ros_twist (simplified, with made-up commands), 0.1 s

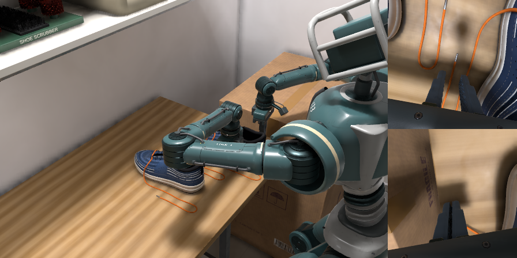R 420 -154 32, -1 -1 -100, -27 96 -1, 3. L 391 85 45, 0 1 -100, 21 -98 -1, 24. Base. Camera -278 889 919, 59 -56 -57, -70 -71 -3

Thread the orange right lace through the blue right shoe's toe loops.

right_twist: {linear: {x: -0.004, y: 0.041, z: -0.052}, angular: {x: -0.01, y: 0.04, z: -0.38}}
right_gripper: {position: 0.014}
left_twist: {linear: {x: -0.001, y: -0.005, z: -0.049}, angular: {x: -0.01, y: 0.01, z: -0.03}}
left_gripper: {position: 0.024}
cmd_vel: {linear: {x: 0.000, y: 0.000}, angular: {z: 0.00}}
